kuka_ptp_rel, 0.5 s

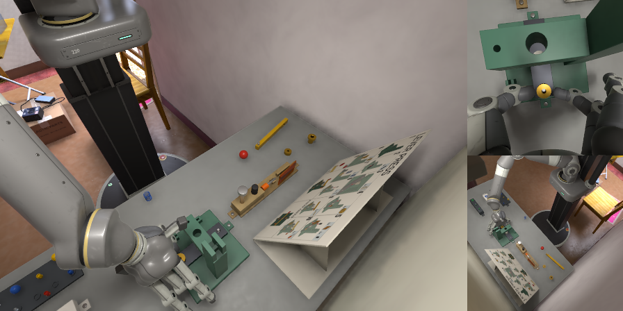R joints 32 70 21 88 -6 33 -28, 628 -67 36, 7 36 -93, 99 -13 2, 32, tips 0 -30 158, 30 112 167, 0 25 160, -30 112 167. Torso joints 913. Camera 860 -82 667, -51 39 -76, 61 79 0

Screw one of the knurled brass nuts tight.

PTP_REL {A1 2.26, A2 1.14, A3 1.73, A4 -0.34, A5 -0.02, A6 1.97, A7 -2.26}
GRIP(32.9)
SET_thumb({thumb_x 0.0, thumb_y 2.0, thumb_z 0.0})
SET_index({index_x 0.0, index_y 8.6, index_z -6.2})
SET_ring({ring_x 0.0, ring_y 8.2, ring_z -6.7})
